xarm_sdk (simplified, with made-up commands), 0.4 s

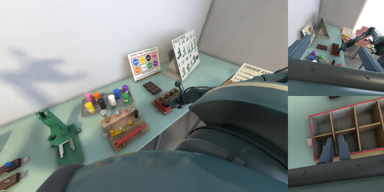R 344 -420 39, 62 0 -78, 1 -100 0, 13. L 500 150 481, -2 -100 -7, -100 2 7, 110. Base. Head -36 45. Camera 95 -48 517, 57 -42 -70, -59 -81 0
right.set_servo_cartesian([343.7, -420.1, 38.9, 179.7, -38.4, 0.6])
right.set_gripper_position(102)
left.set_servo_cartesian([499.9, 149.6, 480.7, 135.8, -84.5, -47.0])
left.set_gripper_position(850)
base.move(0.0, 0.0, 0.0)
head.move(-36.3, 44.8)

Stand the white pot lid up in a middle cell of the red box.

right.set_servo_cartesian([343.6, -419.6, 41.0, 179.7, -38.4, 0.6])
right.set_gripper_position(120)
left.set_servo_cartesian([500.4, 149.4, 480.2, 135.6, -84.4, -46.9])
base.move(-0.1, -0.1, 0.0)
